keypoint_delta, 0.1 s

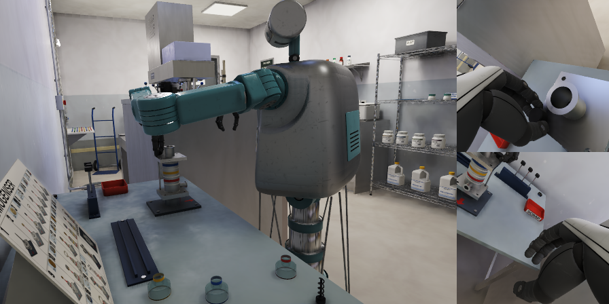R -3 135 1394, 0 100 0, -98 0 -18, 38, tips 14 20 124, 24 73 125, 7 73 125. L -267 186 1093, 0 100 -1, 1 -1 -100, 17, tips 16 -32 123, 24 -64 124, 5 -64 124. Base. Camera 393, -1 18 98, 100 3 0

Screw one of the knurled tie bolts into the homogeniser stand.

R500500500t500500500m500500500 L500499501488500519510500484t501482494i498510497m500510496 B500500500
